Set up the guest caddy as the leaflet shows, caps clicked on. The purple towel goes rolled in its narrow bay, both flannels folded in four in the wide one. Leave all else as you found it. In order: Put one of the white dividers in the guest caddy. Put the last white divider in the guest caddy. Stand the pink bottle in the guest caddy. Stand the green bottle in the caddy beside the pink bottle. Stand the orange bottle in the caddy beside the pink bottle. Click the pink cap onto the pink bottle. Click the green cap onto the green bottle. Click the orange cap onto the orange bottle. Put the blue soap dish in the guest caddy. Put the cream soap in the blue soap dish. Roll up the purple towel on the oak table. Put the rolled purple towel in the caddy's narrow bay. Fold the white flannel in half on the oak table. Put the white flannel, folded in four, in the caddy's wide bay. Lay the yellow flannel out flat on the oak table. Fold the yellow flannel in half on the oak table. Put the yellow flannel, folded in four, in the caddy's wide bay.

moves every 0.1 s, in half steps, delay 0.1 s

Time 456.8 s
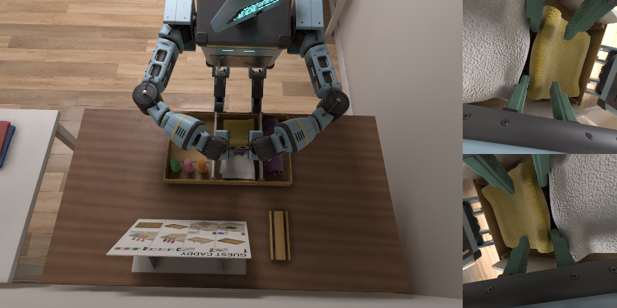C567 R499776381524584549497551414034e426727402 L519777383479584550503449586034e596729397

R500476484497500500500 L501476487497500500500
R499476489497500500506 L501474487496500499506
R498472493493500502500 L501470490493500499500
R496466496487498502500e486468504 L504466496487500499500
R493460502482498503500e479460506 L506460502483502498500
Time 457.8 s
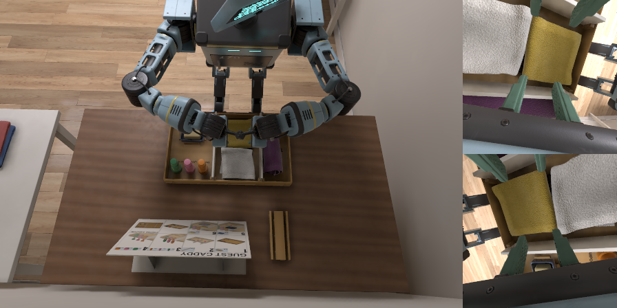C567 R497757380520594527497528404040e420712404 L521758382481594528503472596040e602716398

R499492501496500502500 L501492501496500499500
R500498500
R500500500 L500500500
hold
R500500500500500500496 L500500500500500500496
R498506496497500500500 L500506494497500500500
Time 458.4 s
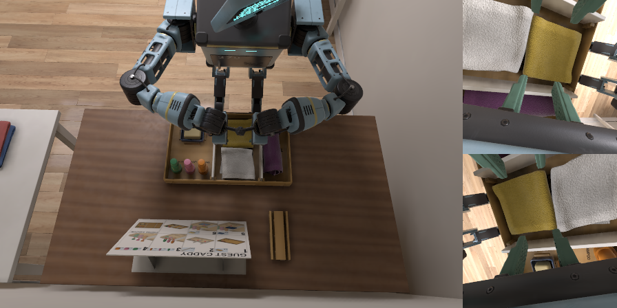C567 R497756380520595525497526403040e419712404 L522757382482595526503474597040e602715398

R498512487494500500500 L499512489493500499500
R497522479492500503500 L499522480490500496500e496496499
R495530472488498505500 L498530472487502497500
R495534466485498505500 L499534465484502497500
R494536465482500505500 L499538465483500495500
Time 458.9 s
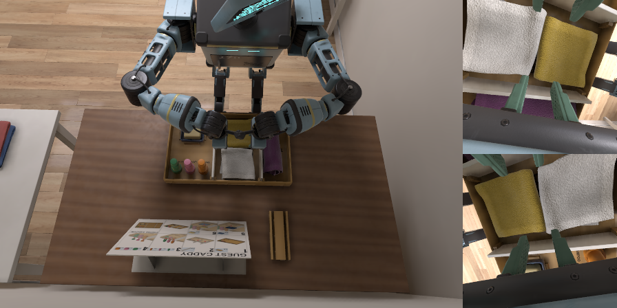C567 R496763374516597516497516401036e420713403 L521764376484597516503484599036e601716398

R495538466482500505500e504502498 L499538465483500495500
R495536469485500505500 L498536469486500495500
R496532478489500504500 L499534477489500498500
R496530486493500502500 L499530486491500498500
R499526492494500500500 L501526493494500498500
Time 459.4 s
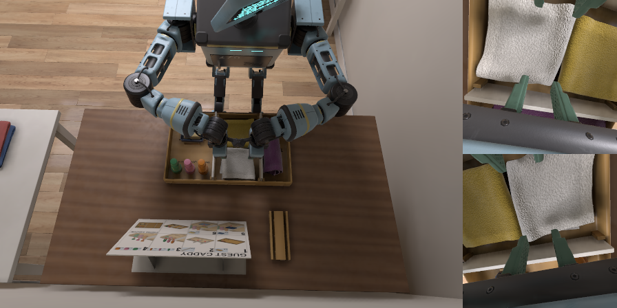C567 R495772367513599504497505400036e421715403 L521773369487599505503495600036e599718397

R500524497494498500500 L498524496494500500500
R499524499 L500524497
R499524499497500500500 L501524499
R500524500 L501524499497500500500
R500520500 L500520500
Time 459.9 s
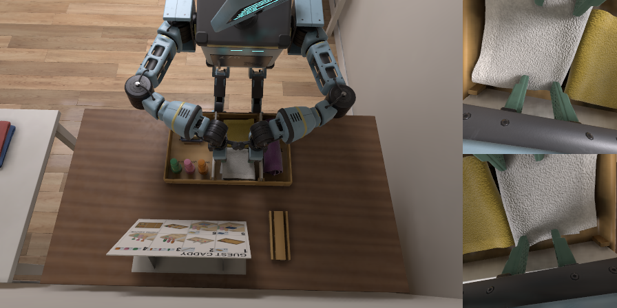C567 R494779366512599501497501400036e421719403 L521780368487599501503499600036e599722397

R501514499497500500500 L500514500
R501510499 L500510500
hold
L500504500
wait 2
R500496500 L500498500e499492499
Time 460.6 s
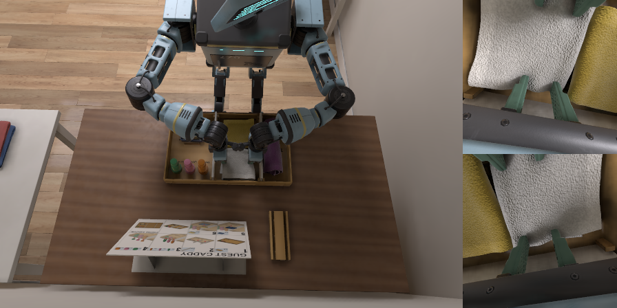C567 R495781366512599499497500400036e421720403 L521782368487599501503500600036e599724397

R500490500 L500492500
R500482500 L499484501
R500476500503500500500 L499476501
R499472501e500480500 L500470500
R499472501 L501468501503500500500
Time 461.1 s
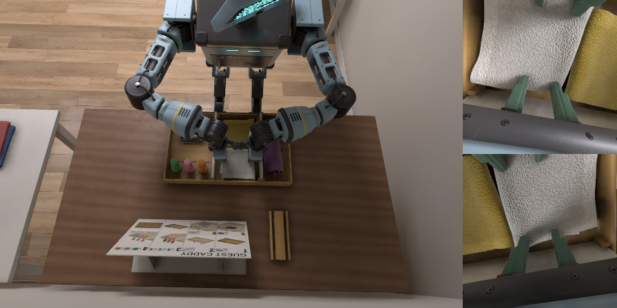C567 R495777366512599500497501400036e421717403 L521778368487599501503500600036e599720397

R500470503503500500500 L502468504
R499470507503500500524 L500470506503500500524
R501464514504500498500 L502466513504500501500
R500460521507500498500 L506460521507500501500
R500460527510500498500 L507458528509500502500
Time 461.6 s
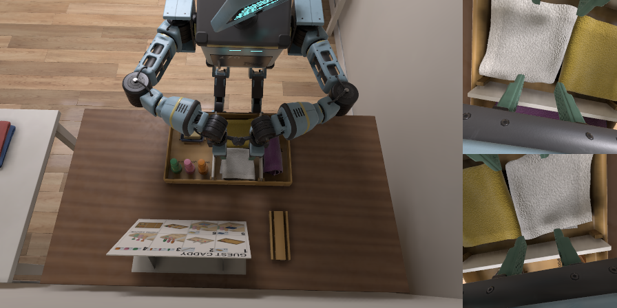C567 R494769368513599503497503400052e420714404 L521770369487599503503497600056e600717397

R499460531510500498500 L506458532510500504500e514480505
R499460534510502498500 L508460534511500502500
R499464531508502497500e489482506 L509464532510500501500
R499474523508500497500e493484505 L506474524507500501500
R500484516 L504484514506500502500
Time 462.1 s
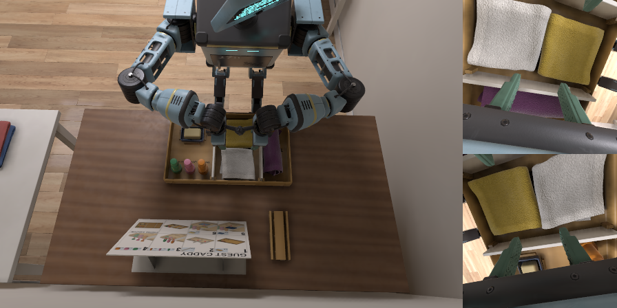C567 R494758376515598511497511401060e418710405 L524759378485598512503488599060e604713399

R500492506 L502492504
L501498501
R500500500
hold
R500500503500500500540 L500500500500500500540
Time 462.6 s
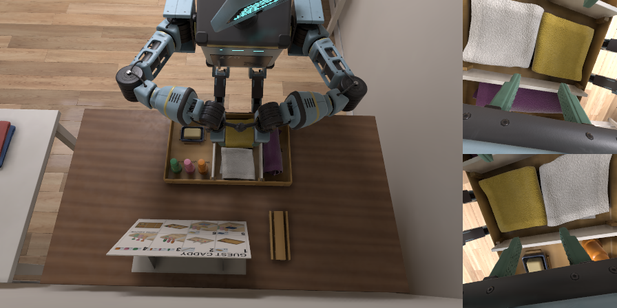C567 R494755378516598513497514401060e417708405 L524756380484598514503486599060e605712399

R496496507500500500540 L505496507500498500540
R490490515500502500540 L511490515499498499540
R482482529501504501532 L520482529500498497540
R473474543500504503500 L528474538500496497540
R469470550500504503500 L532468542500494497533
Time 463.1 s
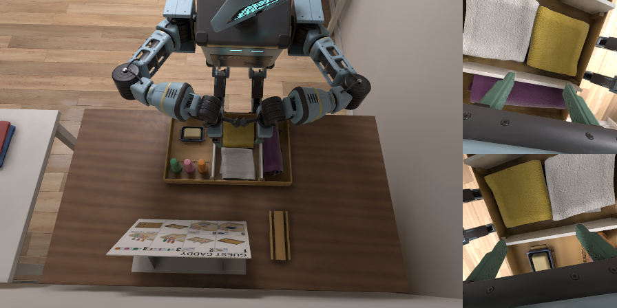C567 R490752384515598513495513401110e412706408 L528753385486598513501486599091e609710401

R468470552500506503500 L534468546500494497500
R468470552500506503500 L535468547500496497500
R469468550500504503500 L535466545501496499500e537478522
R469468550500504503500 L537468546501494499500
R468470552500506503500e468478530 L535468547500494497500
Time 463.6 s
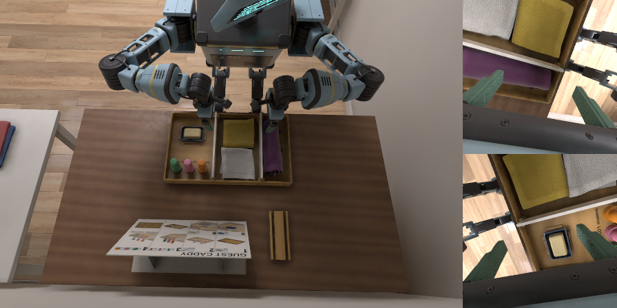C567 R481743399514598511489512401110e402702415 L538744398487598512495487599110e620705407

R468470552501506501500e469480532 L534468546500496497500
R468470552503504503500e468478533 L534466546500496497500
R469470550502504504500e471484530 L534468546500496497500
R469468550500506503500e472488531 L534468546500494497500
R470470549500506503500e474486533 L535470545
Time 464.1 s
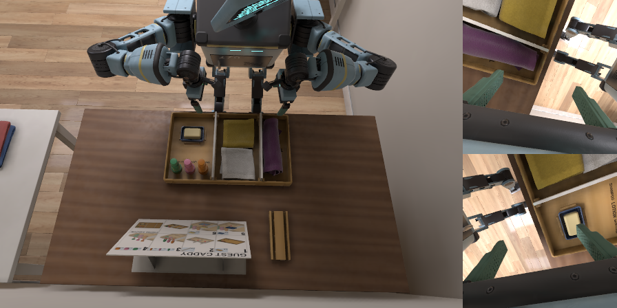C567 R473736411512599510485512402110e395698422 L547736410488599511490488599110e627701413

R470472546500504503500e476484533 L532470542501496499500
R478480534 L523478531501496499500
R487488521501502501500 L514486518
R495494509 L506494508501500499500
R499498501
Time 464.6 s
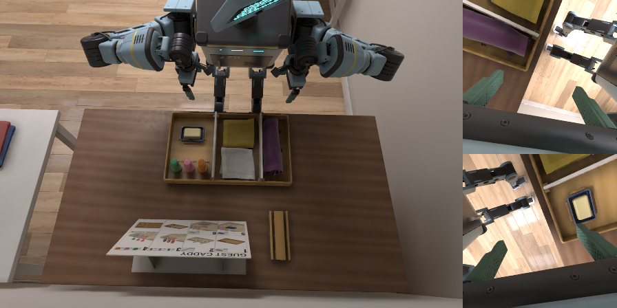C567 R467730421511599510481512403110e389695430 L553730418489599510487488598110e633697420

hold
hold
hold
hold
hold
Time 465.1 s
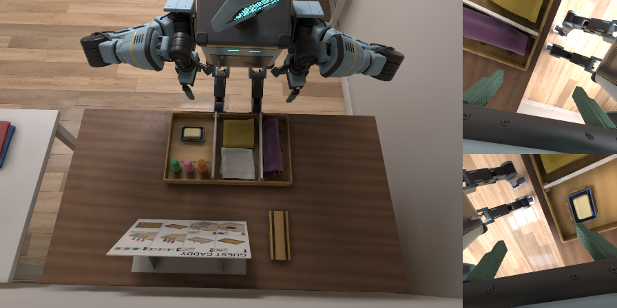C567 R467730421511599510481512403110e389695430 L553730419490599511487488598110e633697420

hold
hold
hold
hold
hold
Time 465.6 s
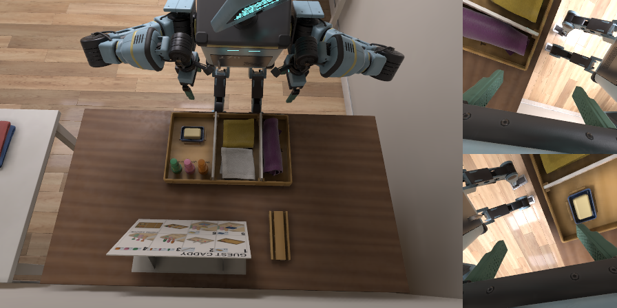C567 R467730421511599510481512403110e389695430 L553730419490599511487488598110e633697420

done
